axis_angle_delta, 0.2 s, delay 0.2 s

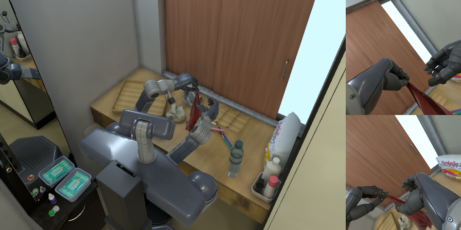R 489 39 1220, 52 83 -21, 85 -53 0, 50, tips 14 14 124, 21 79 125, 4 79 125, -12 80 122, -28 82 110. L 523 107 1244, 61 -30 -73, -66 32 -68, 0, tips 14 -41 125, 25 -48 125, 4 -48 126, -12 -47 121, -28 -49 110. Base. Camera -453 -498 2235, 55 43 -72, 60 -80 -1

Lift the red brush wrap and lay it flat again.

right position: 0.0 0.0 0.0; rotation: 0.99 0.10 -0.01 0.4; gripper: 5.0; thumb: 0.0 0.0 0.0; index: 0.0 0.0 0.0; middle: 0.0 0.0 0.0; ring: 0.0 0.0 0.0; little: 0.0 0.0 0.0
left position: 0.0 0.0 0.0; rotation: -0.55 -0.83 -0.10 0.1; thumb: 0.4 -2.3 -1.0; index: -0.5 1.1 -0.5; middle: 0.1 0.5 -0.3; ring: 0.0 0.0 0.0; little: 0.0 0.0 0.0
base: 0.0 0.0 0.0
